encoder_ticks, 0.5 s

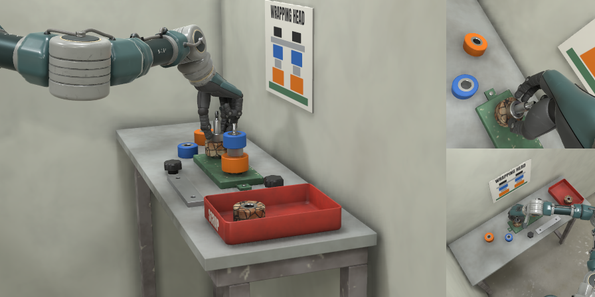R joints 70 73 -73 103 70 -55 23, 564 -323 75, -1 0 -100, 99 17 -1, 36, tips 15 21 124, 24 72 125, 6 72 125, -10 40 66, -21 39 59. Torso joints 633. Base. Camera -349 -1557 455, 58 77 -26, 79 -61 -3
2843,2882,1221,3215,2845,1423,2310,36,15,21,124,24,72,125,6,72,125,-10,40,66,-21,39,59,633,0,0,2048

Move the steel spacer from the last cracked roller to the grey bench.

2839,2882,1219,3217,2839,1427,2315,12,15,27,124,24,63,125,6,62,125,-10,40,66,-21,39,59,633,0,0,2048
